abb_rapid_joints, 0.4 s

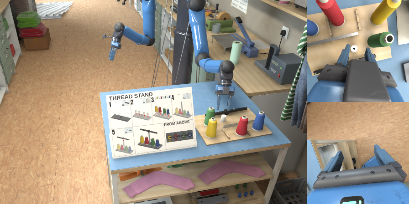R joints 6 -9 135 1 -102 -146, 430 -246 953, 41 -2 -91, -58 -78 -24, 94. L joints 57 27 88 10 -88 -19, 434 698 952, 38 27 -88, 59 -81 0, 47. Torso joints 698. Base. Camera 1669 1296 1836, -62 -56 -54, -68 74 2
T_ROB_R: MoveAbsJ [5.8,-8.7,135.0,1.3,-102.1,-146.2], vmax, fine, tool0;
T_ROB_R: g_MoveTo 94.0;
T_ROB_L: MoveAbsJ [57.4,26.5,87.6,10.0,-87.8,-19.2], vmax, fine, tool0;
T_ROB_L: g_MoveTo 47.5;
Set_torso [698.5];
Set_base [0.0,0.0,0.0];

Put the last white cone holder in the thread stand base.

T_ROB_R: MoveAbsJ [5.7,-8.7,135.0,1.2,-102.1,-146.2], vmax, fine, tool0;
T_ROB_L: MoveAbsJ [58.2,27.2,84.7,9.9,-85.4,-19.8], vmax, fine, tool0;
Set_base [-0.1,0.2,0.0];
